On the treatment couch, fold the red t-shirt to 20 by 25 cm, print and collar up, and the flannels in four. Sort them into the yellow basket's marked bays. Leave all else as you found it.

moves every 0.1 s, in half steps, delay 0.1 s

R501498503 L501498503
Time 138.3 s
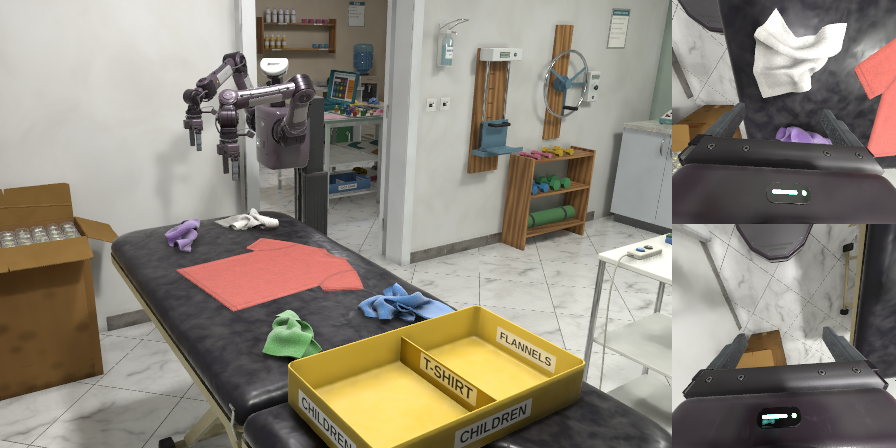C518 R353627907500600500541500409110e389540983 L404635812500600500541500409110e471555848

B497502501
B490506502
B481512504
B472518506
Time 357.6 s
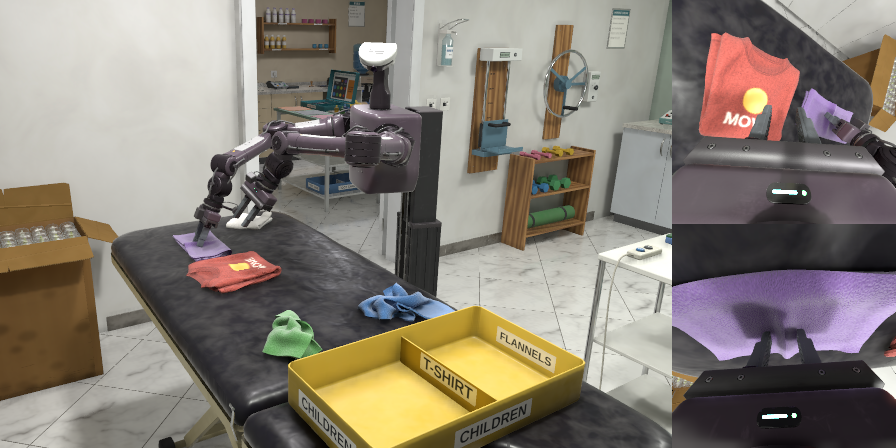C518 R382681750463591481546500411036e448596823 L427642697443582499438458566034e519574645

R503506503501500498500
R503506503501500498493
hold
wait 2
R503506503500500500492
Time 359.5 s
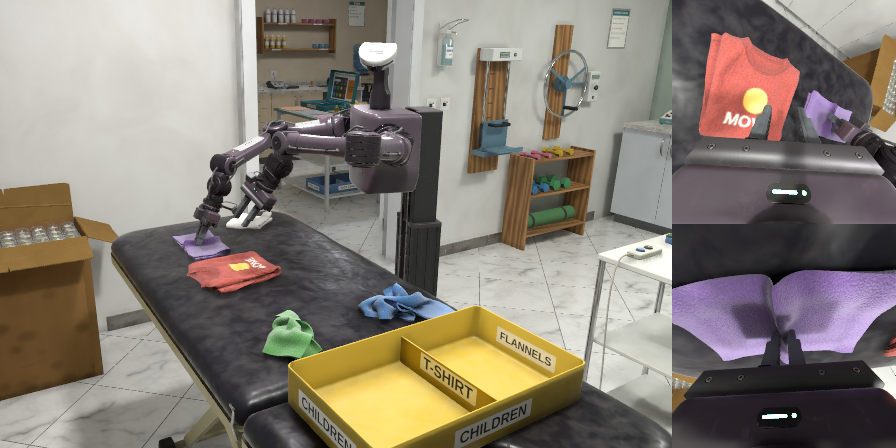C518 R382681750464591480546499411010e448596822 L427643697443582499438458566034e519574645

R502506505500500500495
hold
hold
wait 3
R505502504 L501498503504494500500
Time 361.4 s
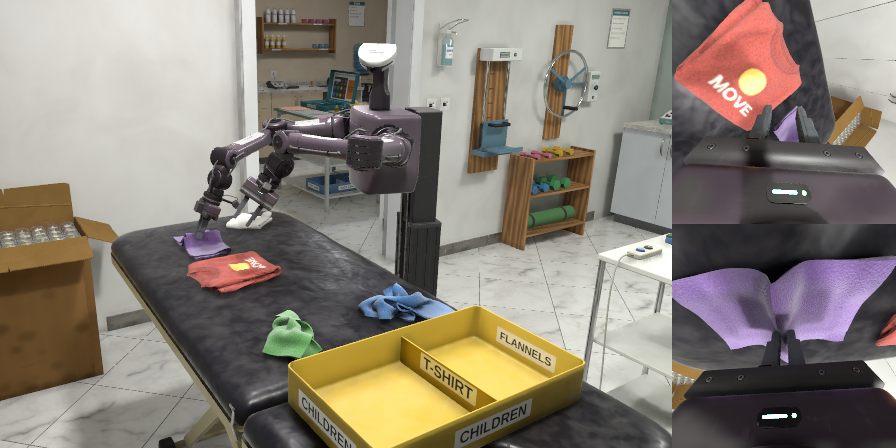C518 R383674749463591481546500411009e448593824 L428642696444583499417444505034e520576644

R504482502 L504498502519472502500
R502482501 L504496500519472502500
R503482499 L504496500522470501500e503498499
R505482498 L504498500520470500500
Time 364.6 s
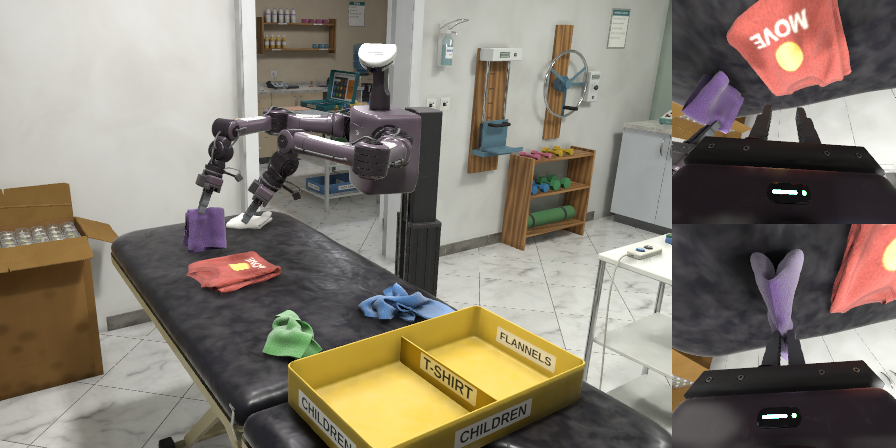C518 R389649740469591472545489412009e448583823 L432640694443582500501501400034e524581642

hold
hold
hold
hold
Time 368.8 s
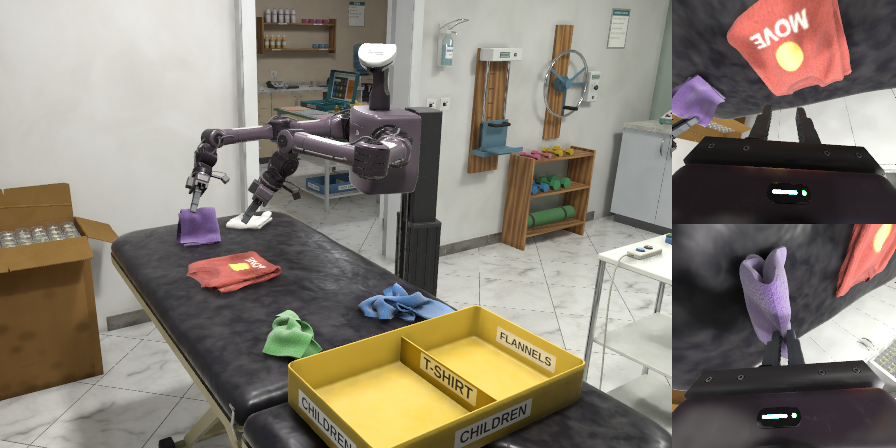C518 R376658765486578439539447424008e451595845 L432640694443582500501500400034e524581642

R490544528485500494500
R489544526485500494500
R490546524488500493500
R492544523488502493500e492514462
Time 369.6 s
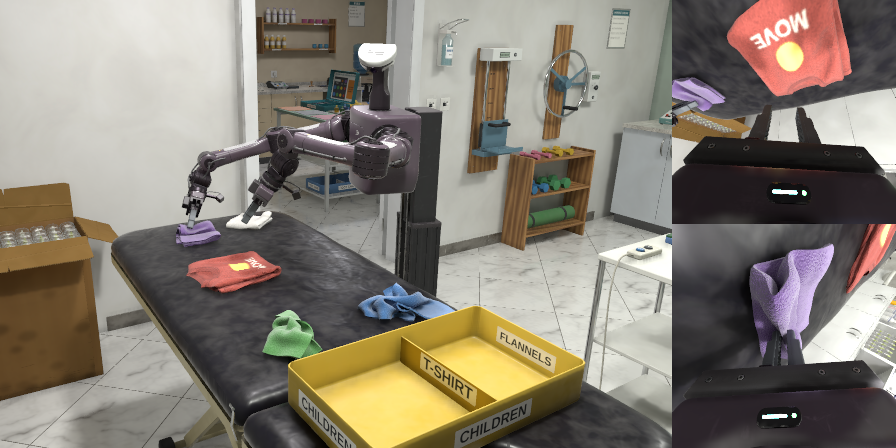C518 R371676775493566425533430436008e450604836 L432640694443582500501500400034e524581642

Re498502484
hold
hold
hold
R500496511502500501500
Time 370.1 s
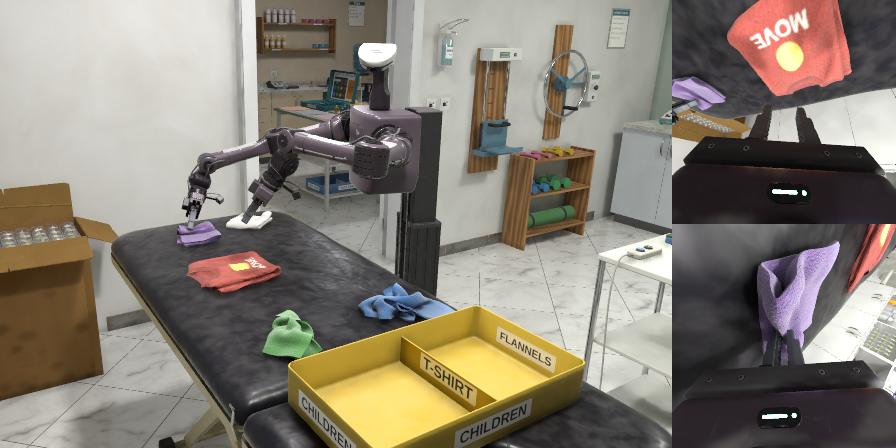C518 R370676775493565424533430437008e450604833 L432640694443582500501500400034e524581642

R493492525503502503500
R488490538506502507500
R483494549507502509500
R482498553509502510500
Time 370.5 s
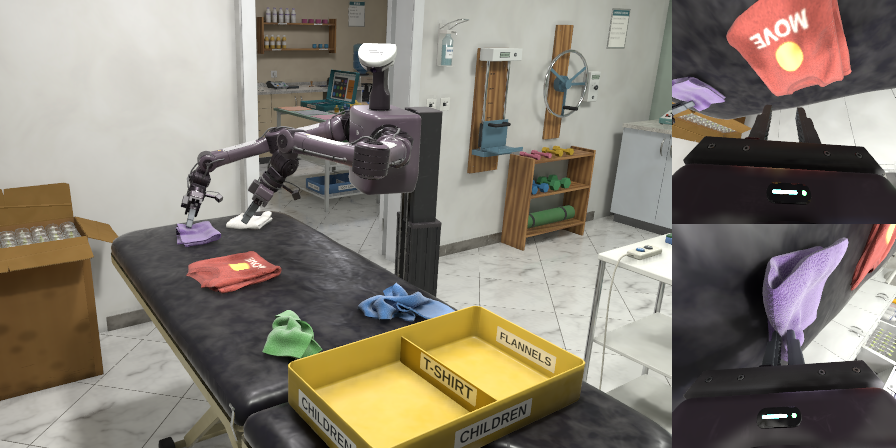C518 R368676780491566426534432435008e450603834 L432640694443582500501500400034e524581642

R482502551509502510500
R488504538505500509500
R495506526504500506500
R501502513
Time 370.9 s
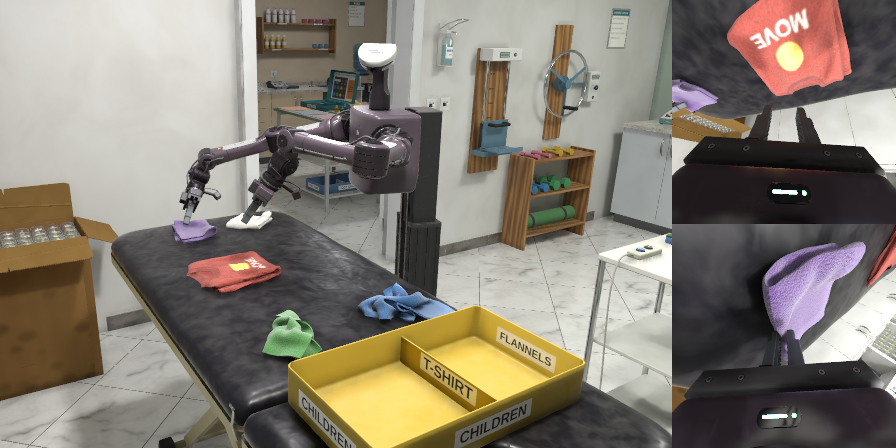C518 R363676791486569429538438431008e450603834 L432640694443582500501500400034e524581642

hold
hold
hold
hold
R509498499
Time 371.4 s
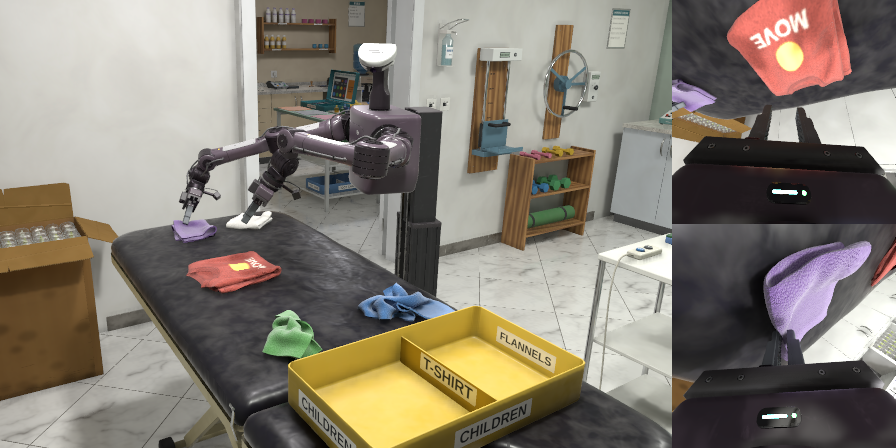C518 R362677792485570430538439431008e450603833 L432640694443582500501500400034e524581642

R510498498
hold
R509498499
hold
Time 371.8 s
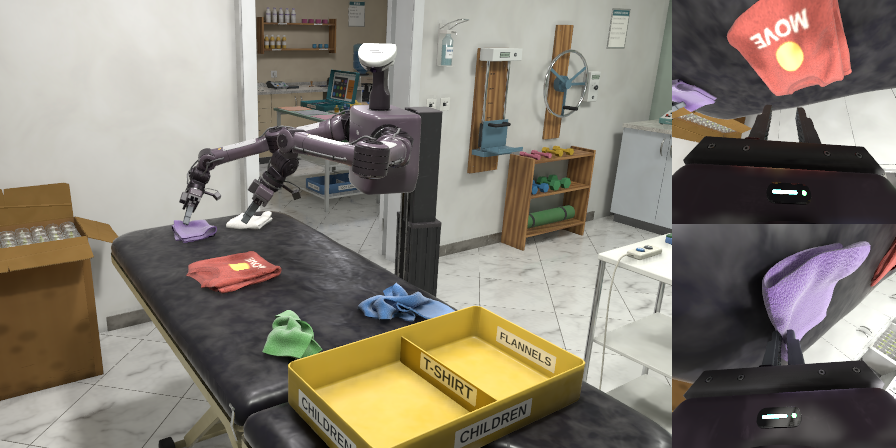C518 R363677792485570430538439431008e450603834 L432640694443582500501500400034e524581642

hold
R508482497
R509466493498500499500
R512450488496500498500
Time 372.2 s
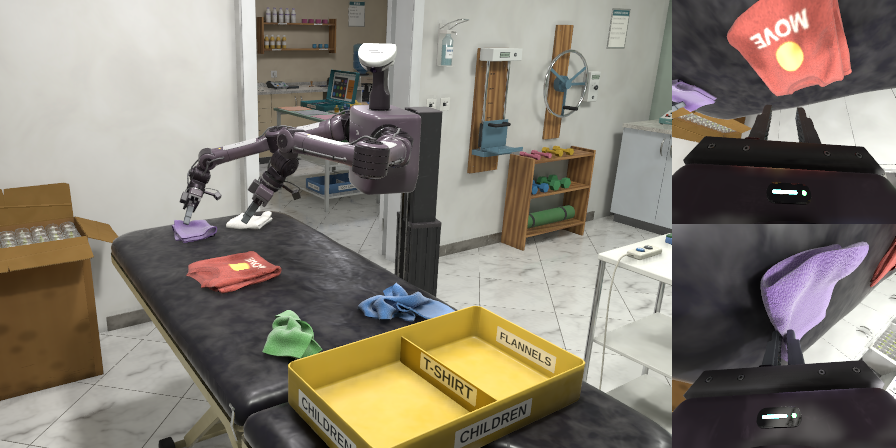C518 R363676792485570430538439431008e450602836 L432640694443582500501500400034e524581642

R514440482494500498500
R516436478493500495500
R517440475493498495500
R520442469493498495500
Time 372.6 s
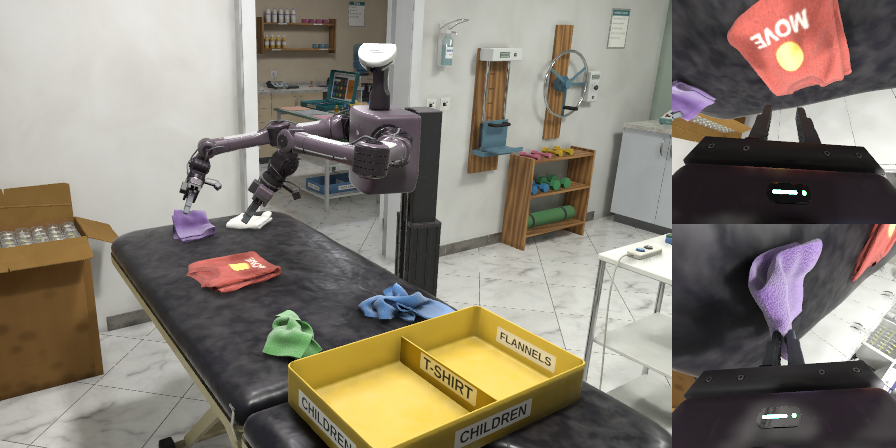C518 R365664788486568428537436433008e451598842 L432640694443582500501500400034e524581642

R524442465492498494500
R527444462492500494500
R530450461492500494500e504494517
R532460457492498492500e500494504
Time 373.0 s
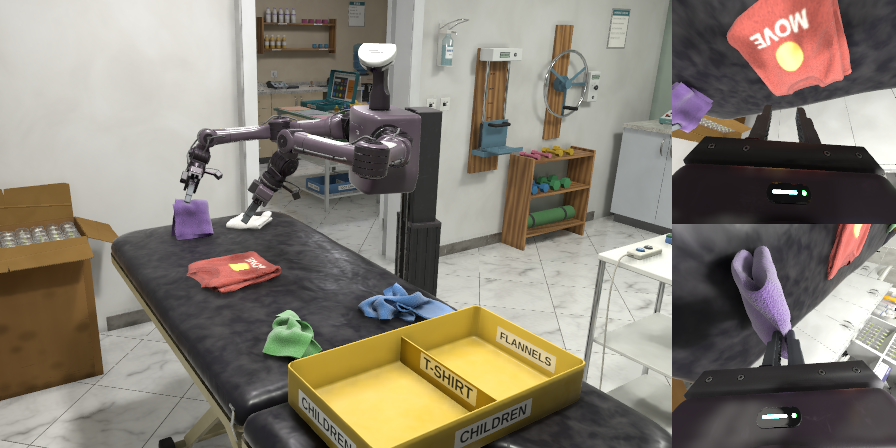C518 R369652781489564424534431436008e452595846 L432640694443582500501500400034e524581642

R531468454492498492500
R532476451492498494500
R533482449492498494500
R532486451492498494500
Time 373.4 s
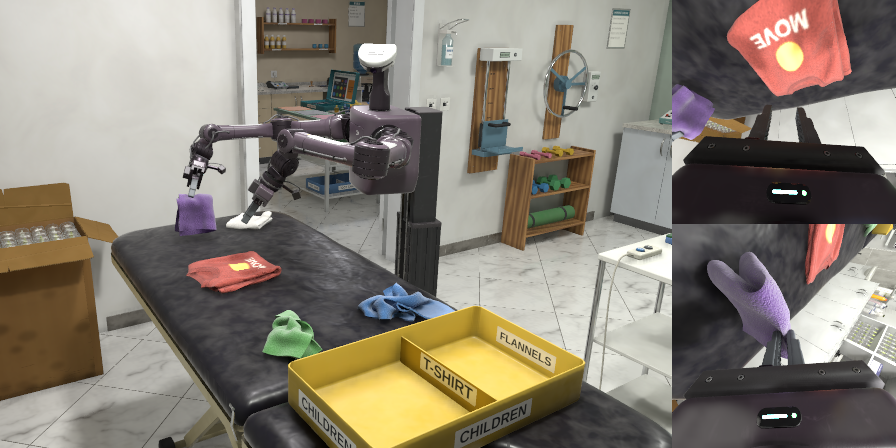C518 R375645771493561421532426441008e453595849 L432640694443582500501500400034e524581642

R531490454492500494500
R526492461493500495500
R519496471494498498500
R512498483
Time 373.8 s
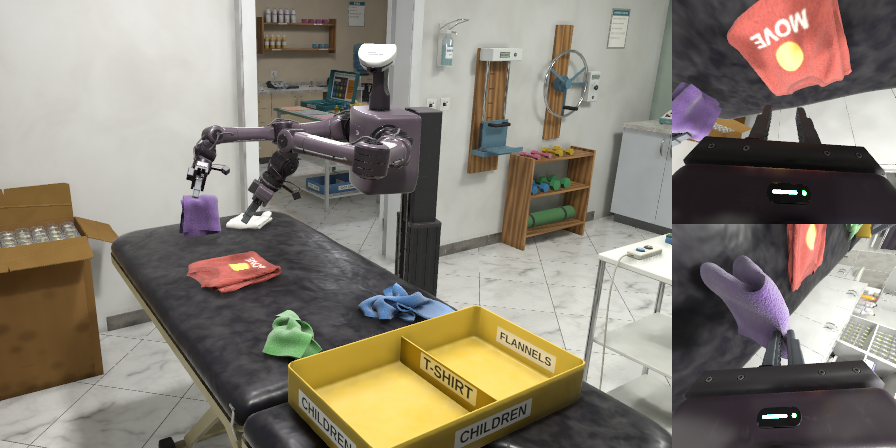C518 R380643760496557418529422445008e453599849 L432640694443582500501500400034e524581642

R506498496498500499500
hold
hold
hold
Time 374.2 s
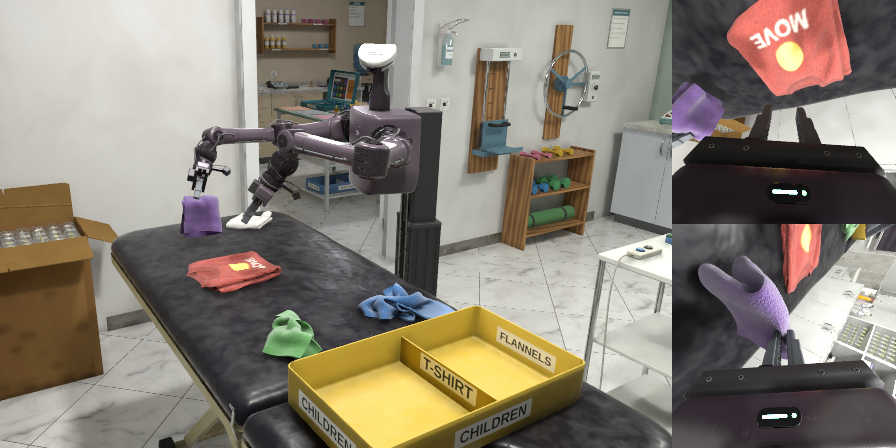C518 R382643758497556417529421446008e453600849 L432640694443582500501500400034e524581642

hold
R502498501
R499498502
hold
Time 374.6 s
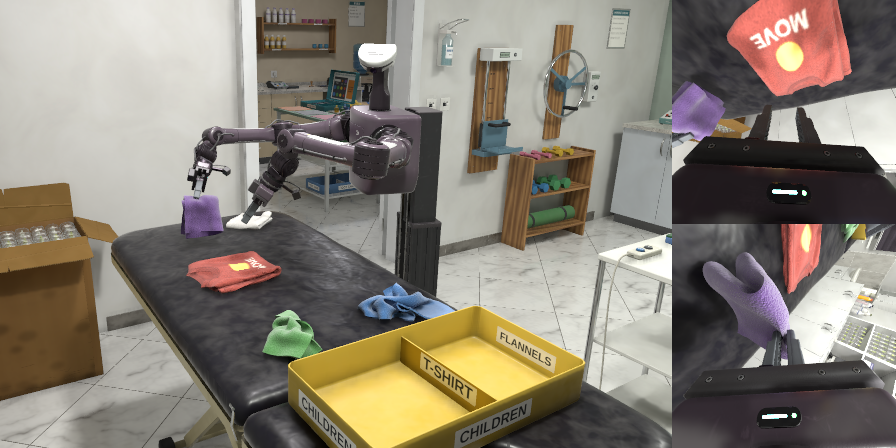C518 R381643758497556417529421446008e453600849 L432640694443582500501500400034e524581642

hold
hold
hold
hold
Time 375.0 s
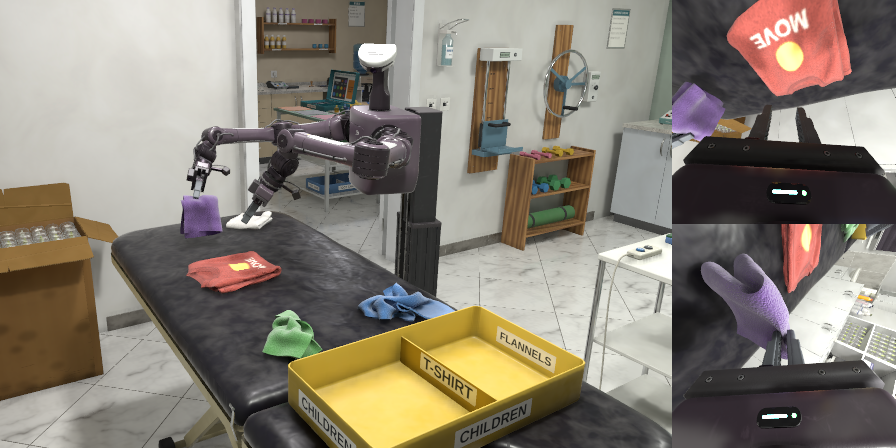C518 R381643758497556417529421446008e453600848 L432640694443582500501500400034e524581642

hold
hold
hold
hold
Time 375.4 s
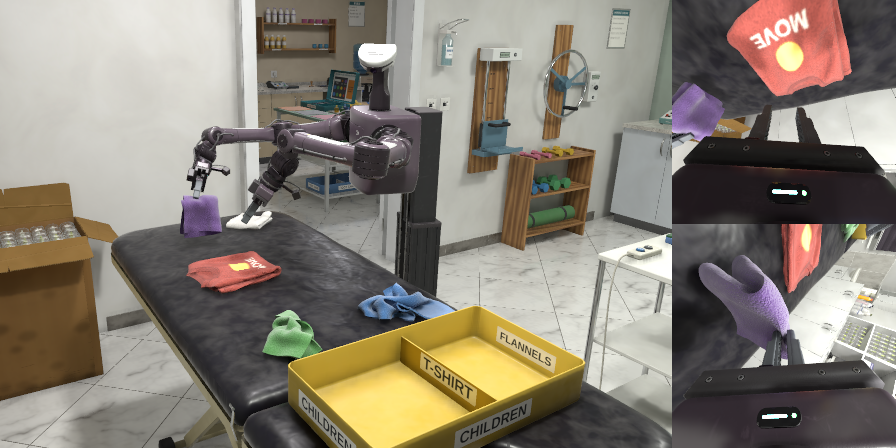C518 R381643758497556417529421446008e453600848 L432640694443582500501500400034e524581642

hold
hold
hold
hold
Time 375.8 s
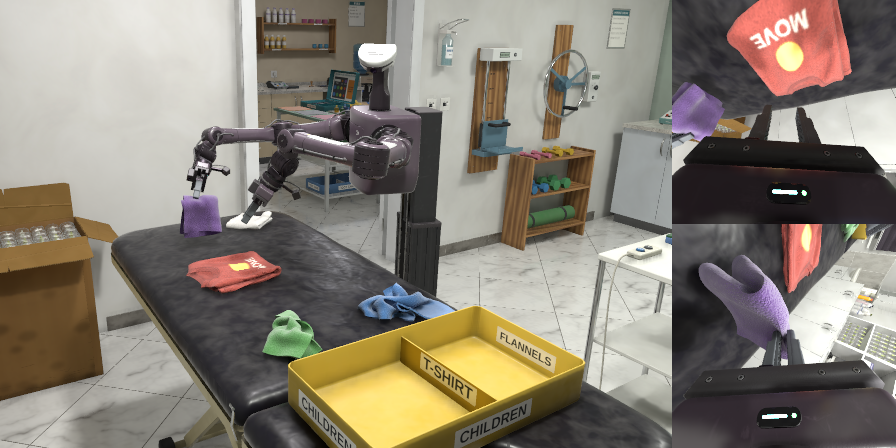C518 R381643758497556417529421446008e453600848 L432640694443582500501500400034e524581642

hold
hold
hold
hold
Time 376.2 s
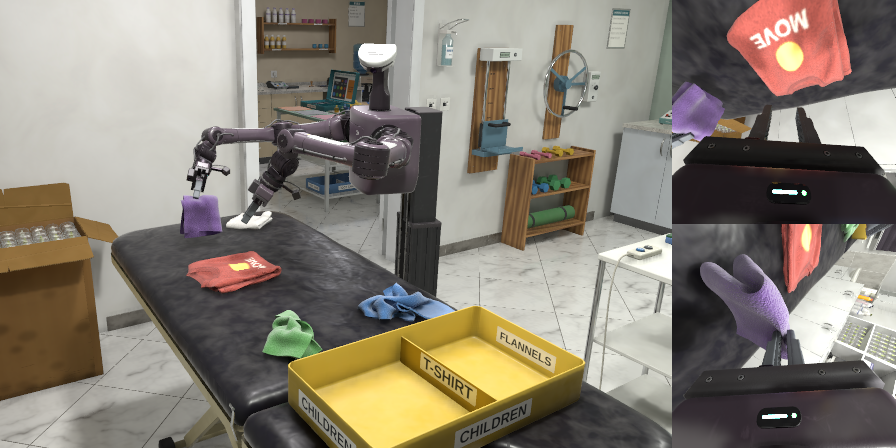C518 R381643758497556417529421446008e453600848 L432640694443582500501500400034e524581642

hold
hold
hold
hold
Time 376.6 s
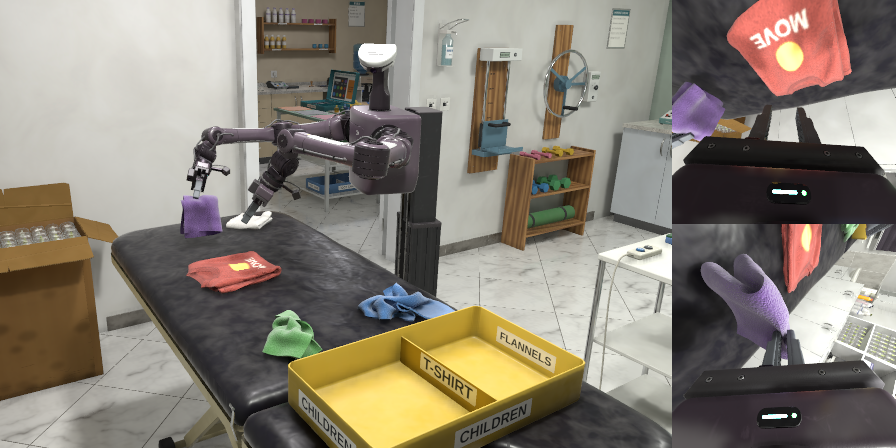C518 R381643758497556417529421446008e453600848 L432640694443582500501500400034e524581642

hold
hold
hold
hold
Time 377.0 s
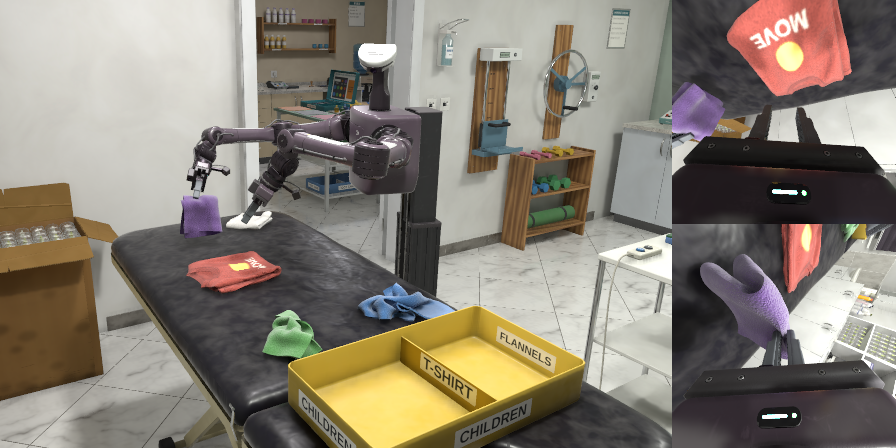C518 R381643758497556417529421446008e453600848 L432640694443582500501500400034e524581642

hold
hold
hold
hold
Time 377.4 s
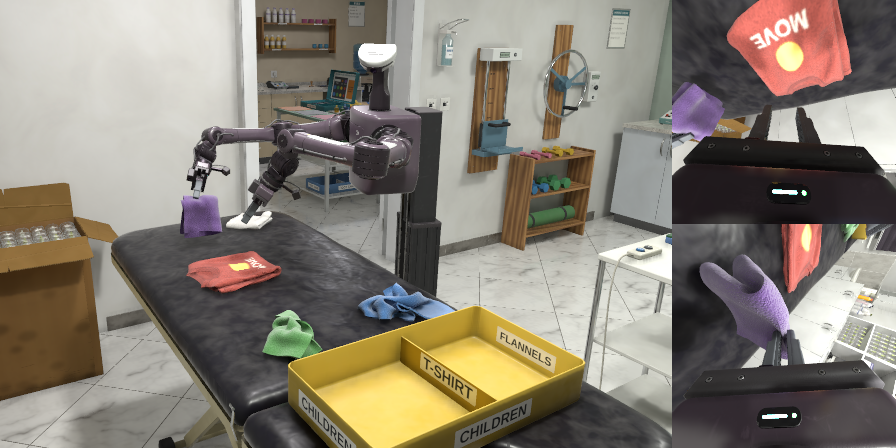C518 R381643758497556417529421446008e453600848 L432640694443582500501500400034e524581642

hold
hold
hold
R513498490
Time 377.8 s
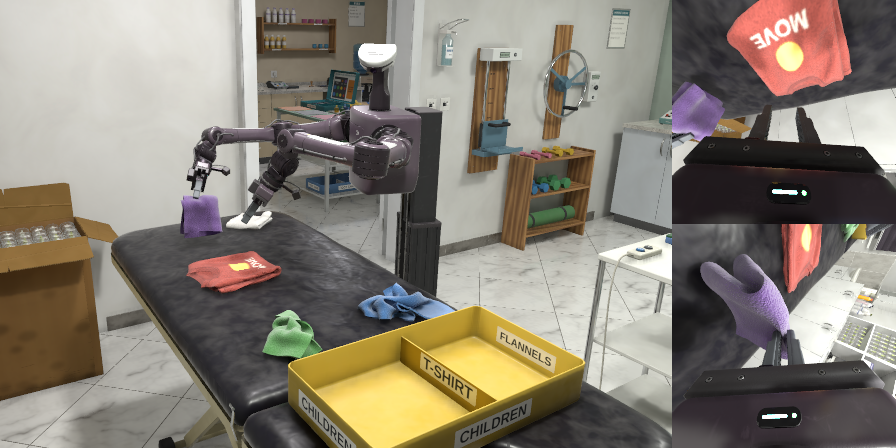C518 R381643758497556417529421446008e453600848 L432640694443582500501500400034e524581642

R525498478
R536498467497500501500
R541498461
R542498459
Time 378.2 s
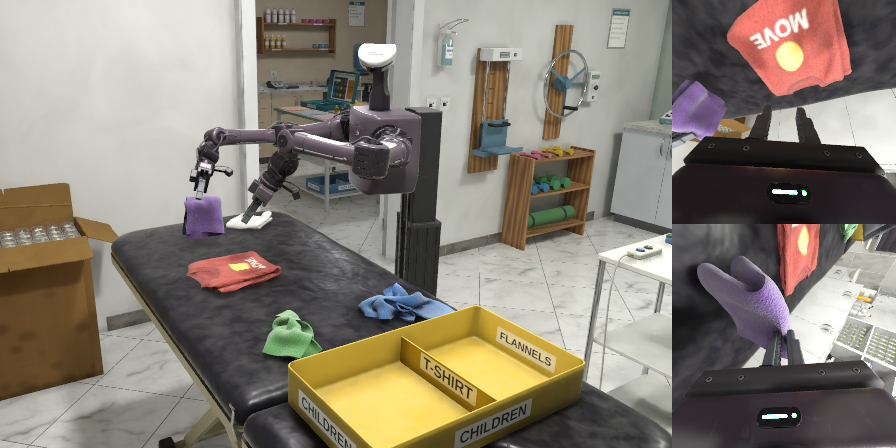C518 R385643754497555417529421446008e454602850 L432640694443582500501500400034e524581642

R542500459e503510499
R539506460
R536514461498500499500
R531514470
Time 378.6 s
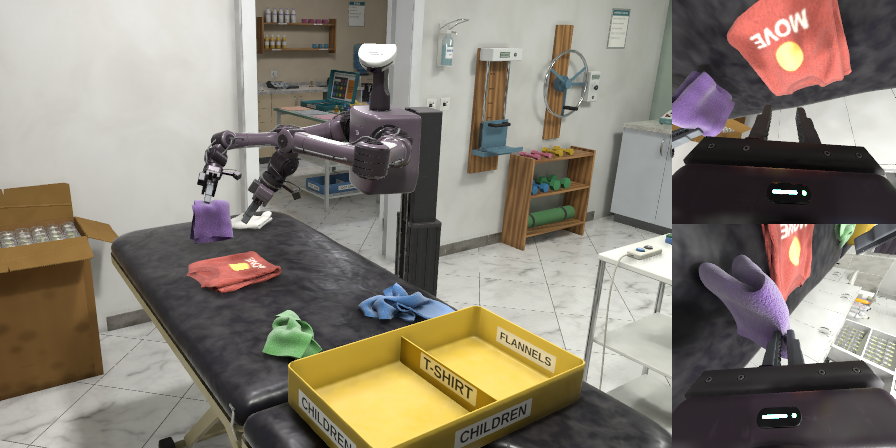C518 R394643745497555417529421446008e455605851 L432640694443582500501500400034e524581642

R521512481
R512506492
hold
hold
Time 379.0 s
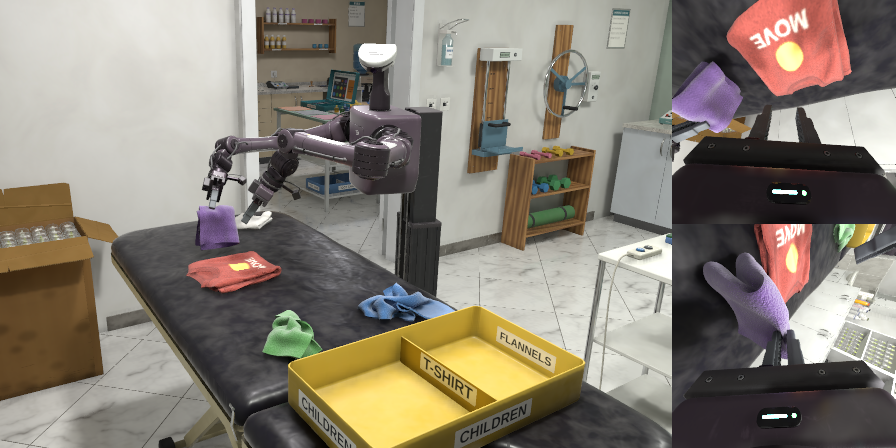C518 R398646740497555416529420447008e456608850 L432640694443582500501500400034e524581642

hold
hold
hold
R501500503
